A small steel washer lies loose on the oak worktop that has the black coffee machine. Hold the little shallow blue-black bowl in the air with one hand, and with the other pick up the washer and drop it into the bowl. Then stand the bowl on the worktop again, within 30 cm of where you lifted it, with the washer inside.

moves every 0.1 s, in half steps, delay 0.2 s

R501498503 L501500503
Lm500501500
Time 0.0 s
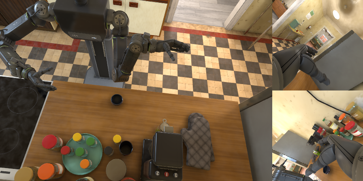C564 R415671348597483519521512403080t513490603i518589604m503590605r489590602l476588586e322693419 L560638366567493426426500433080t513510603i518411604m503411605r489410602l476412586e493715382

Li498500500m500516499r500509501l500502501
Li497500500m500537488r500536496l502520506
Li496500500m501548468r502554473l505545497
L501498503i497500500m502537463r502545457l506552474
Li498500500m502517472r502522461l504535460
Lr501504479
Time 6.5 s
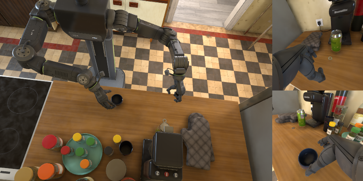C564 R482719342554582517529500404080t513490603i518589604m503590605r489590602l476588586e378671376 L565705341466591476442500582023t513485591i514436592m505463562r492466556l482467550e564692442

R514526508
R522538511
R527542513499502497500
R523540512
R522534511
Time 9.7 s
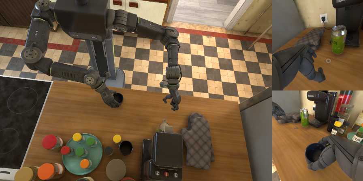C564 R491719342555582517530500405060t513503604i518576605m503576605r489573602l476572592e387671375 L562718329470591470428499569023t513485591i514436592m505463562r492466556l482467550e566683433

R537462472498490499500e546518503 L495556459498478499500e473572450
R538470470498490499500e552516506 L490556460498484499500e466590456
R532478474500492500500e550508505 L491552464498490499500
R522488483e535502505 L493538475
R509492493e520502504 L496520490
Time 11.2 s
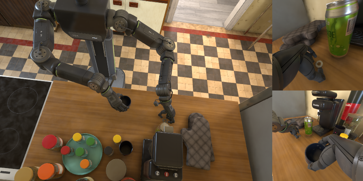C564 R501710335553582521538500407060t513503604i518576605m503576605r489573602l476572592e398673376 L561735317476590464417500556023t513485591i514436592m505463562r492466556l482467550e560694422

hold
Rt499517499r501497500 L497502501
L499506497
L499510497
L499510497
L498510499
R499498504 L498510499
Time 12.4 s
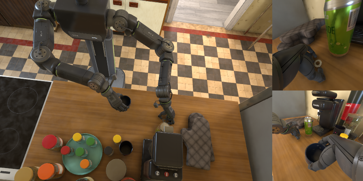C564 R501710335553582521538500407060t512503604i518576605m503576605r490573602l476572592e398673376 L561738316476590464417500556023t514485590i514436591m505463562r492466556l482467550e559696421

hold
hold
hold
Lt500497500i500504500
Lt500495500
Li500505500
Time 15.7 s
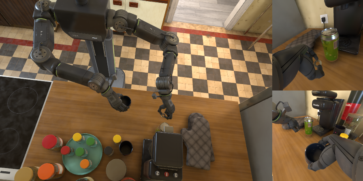C564 R501710335553582521538500407060t512503604i518576605m503576605r489573602l476572592e398673376 L552717320472590466428504570010t514478591i515447592m505463555r492465548l482465544e565682426

L411458544493548497500
L411460544494548500500
L413462545494546498500
L412464542493546497500
L408466541493548497500
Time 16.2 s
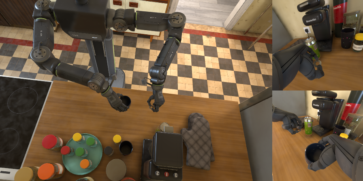C564 R501710335553582521538500407060t512503604i518576605m503576605r489573602l476572592e398672376 L533708328464589472456511589010t514478591i515447592m505463555r492465548l482465544e566652429

L402470536493548497500e488462497
L397474532493546497500e488474487
L399486522494538498500
L409494511496530499500
L425506500497518501500
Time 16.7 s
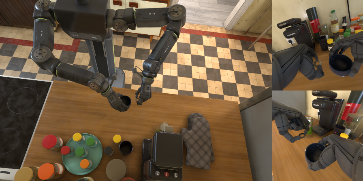C564 R501710335553582521538500407060t512503604i518576605m503576605r489573602l476572592e398673376 L512702335459589480488517598010t514478591i515447592m505463555r492465548l482465544e564645429

L444512495497510501500
L467510497
hold
L495498502t500498498i500504498
Lm500500501r500500501l500501501
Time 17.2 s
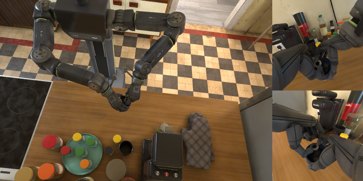C564 R501710335553582521538500407060t512503604i518576605m503576605r489573602l476572592e398673376 L501704334458589482496518598010t514478591i515447592m505463555r492465548l482465544e564650423

Ll500501502
Rt502517499i499490500r501497500 Lt500499499i501503499l500500501
Lt500499500i500501500m500500499r500500499l500499499
Lt500501500i500499500m500500499r500500499
Lt500502500i500498500
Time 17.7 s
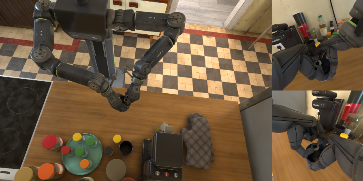C564 R501710335553582521538500407060t513503604i518576605m503576605r490573602l476572592e398673376 L501704334458589482496518598010t514478591i515446592m505463555r492465549l482465545e564650423

Lt500503500i500497500
Lt499507501i499493500m500500503r500500502l501501502
Rt499517499 Lt499504500m500500505r500500503l500501502
Li499495499m500500505r500501503l501502503
Lt500500499m500500505r500500502l501502503
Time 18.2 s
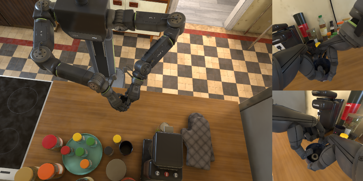C564 R501710335553582521538500407060t514503604i517576605m503576605r490573602l476572592e398673376 L501704334458589482496518598019t513483591i514440592m505463557r492465550l482466545e564650423

L499498504r500500502
Lr500500502l500501502
hold
Lr500500502l500500501
hold
Ll500499501
Lr500501501
R497500503 L502496505t500504500i500496500
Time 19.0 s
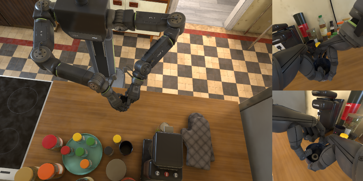C564 R501710335553582521538500407060t513503604i517576605m503576605r490573602l476572592e398673376 L501704334458589482496518598020t513483590i514438591m505463562r492465555l482468549e564650423

R497512503 L515490510t499509502i499491502l500500501
R497526503 L532484517t499511504i499490504
R499544504 L553474528
R499556504 L572468535t500504502
R497560503 L589460540501500498500e469384565
R497556503 L598456541501498498500e485440576
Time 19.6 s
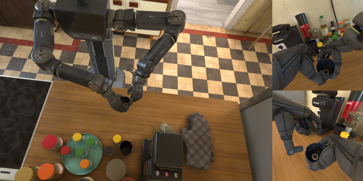C564 R501716335553582521538500407060t513503604i517576605m503576605r490573602l476572592e399676377 L508701337457589482497518598036t513494594i513428595m505463562r492466555l482467550e564644431

R497548503e510540508 L593456537
R499540504e509544510 L580464536
R499528502 L562474529
R497520501 L543482522
L521490513
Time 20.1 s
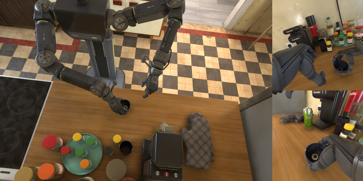C564 R501727335553582521538500407060t513503604i517576605m503576605r490573602l476572592e400684378 L527693345458589481495519598037t513495594i513427595m505463562r492466555l482467550e563640447

hold
hold
hold
R499496502t499515500i499491501
R497496501t499507500i500496500m500498500r500499500
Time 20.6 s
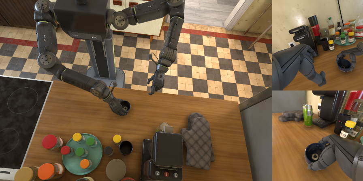C564 R501729335553582521538500407060t513503604i518576605m503576605r490573602l476572592e400685379 L531691347458589482496518598037t513495594i513427595m505463562r492466555l482467550e564641449

R495494502t500499500i500501500m500501500r500501500
R493492501l500501500
R493490501t501499500i500502500m500502500r500502500l500502500
R493488501t500498500i500502500m500503500r500503500l500503500
R486476499t500497500i500504500m500504500r500504500l500504499
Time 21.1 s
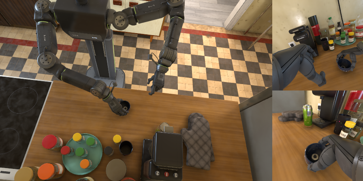C564 R500728334553582521538500407064t513501604i518578605m503577605r490574602l476573592e399685378 L531691347458589482496518598037t513495594i513427595m505463562r492466555l482467550e564641449

R476460495t500490500i500509500m500509500r500511500l500510496
R466444488t500489499i500507500m500510500r500514500l501509496
R460434486t500492499i500506499
R460426488l500506497
R460426488
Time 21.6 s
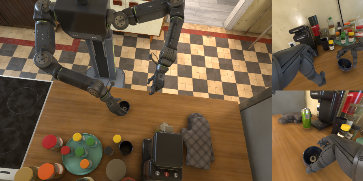C564 R496721333553582521537500407080t513490604i518587605m503587606r489587603l477583588e394680377 L531691347458589482496518598037t513495594i513427595m505463562r492466555l482467550e564641449

R465430490
R471442493
R482462497
R490480498
hold
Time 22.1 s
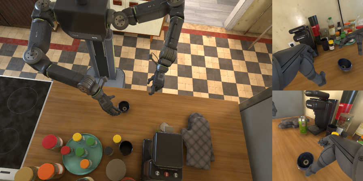C564 R489707330553582521537500407080t513489603i518589604m503589605r489590602l476588586e388673375 L531691347458589482496518598037t513495594i513427595m505463562r492466555l482467550e564641449

R497498501
hold
hold
hold
hold
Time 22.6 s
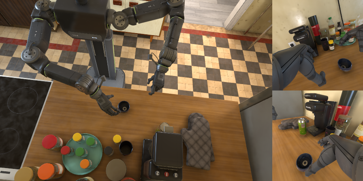C564 R488706329553582521538500407080t513489603i518589604m503589605r489590602l476588586e388673375 L531691347458589482496518598037t513495594i513427595m505463562r492466555l482467550e564641449

hold
hold
hold
hold
hold
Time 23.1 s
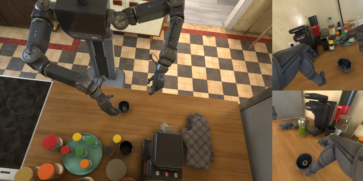C564 R488706329553582521538500407080t513489603i518589604m503589605r489590602l476588586e388673375 L531691347458589482496518598037t513495594i513427595m505463562r492466555l482467550e564641449

done
